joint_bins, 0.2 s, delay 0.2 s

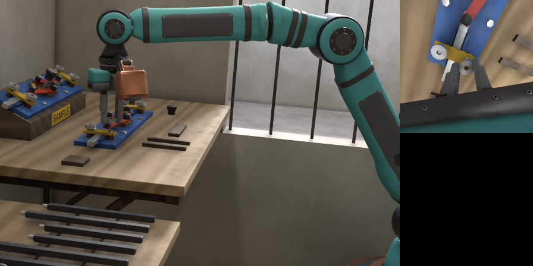R joints -24 28 67 0 85 -108, 858 350 67, 0 0 -100, -74 -67 0, 25. Camera 250 1839 447, 24 -94 -24, -96 -26 7

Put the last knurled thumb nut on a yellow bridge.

128 128 131 128 125 128 3
